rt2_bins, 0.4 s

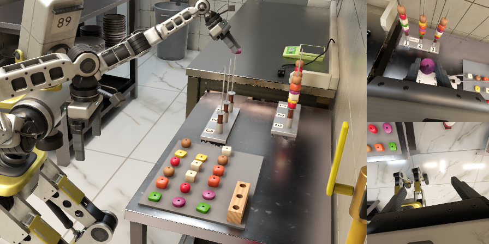R 278 -292 277, 0 0 -100, 0 -100 0, 110. L 610 503 296, 71 -11 -70, -16 -99 0, 36. Base. Camera 603 -1158 812, -10 88 -46, 99 14 5

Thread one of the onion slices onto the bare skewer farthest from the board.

0 128 128 128 128 128 128 0 128 128 123 128 129 128 177 128 128 128
